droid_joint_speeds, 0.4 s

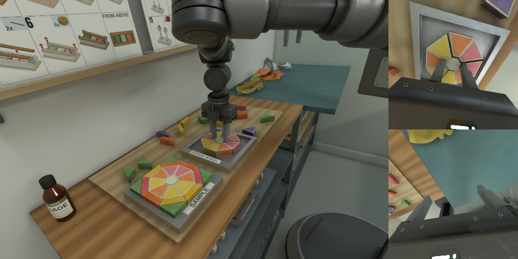R joints 127 27 -121 96 -75 31 154, 546 -252 274, 0 0 -100, 0 -100 0, 110. L joints 107 57 -126 118 -67 -2 -109, 426 401 56, -1 2 -100, -97 -22 1, 37. Torso joints 730. Base. Camera -9 827 420, 71 -52 -47, -63 -77 -10

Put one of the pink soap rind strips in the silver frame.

[0.00, 0.00, 0.00, 0.00, 0.00, 0.00, 0.00, 0.00, 0.05, 0.00, 0.04, 0.02, -0.04, 0.03, 0.10, 0.67, 0.000, 0.000, 0.000, 0.000]
